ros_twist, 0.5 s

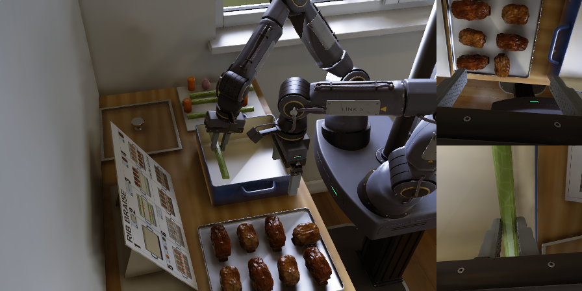R 507 -112 978, 21 1 -98, 98 -1 21, 19. L 407 180 1142, 0 0 -100, 0 -100 0, 110. Base. Camera 729 889 1946, -16 -71 -68, -98 22 0

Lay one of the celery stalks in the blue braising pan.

right_twist: {linear: {x: 0.016, y: 0.001, z: -0.159}, angular: {x: 0.00, y: 0.00, z: 0.00}}
right_gripper: {position: 0.014}
left_twist: {linear: {x: 0.000, y: 0.000, z: 0.000}, angular: {x: 0.00, y: 0.00, z: 0.00}}
left_gripper: {position: 0.110}
cmd_vel: {linear: {x: 0.000, y: 0.000}, angular: {z: 0.000}}
